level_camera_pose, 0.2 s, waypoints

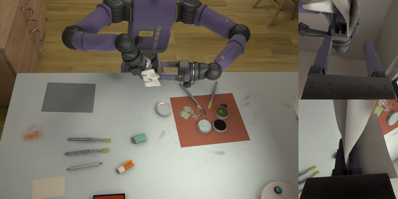R 50 786 629, 42 91 -2, 91 -42 -4, 2. L 121 730 612, -99 11 4, -4 0 -100, 48. Camera 958, 8 83 55, 100 -9 0
R512697407542591498591458496002 L530682403401511504496500400048

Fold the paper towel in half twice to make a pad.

R512697407542591498591458496000 L527683403401511504496500400048
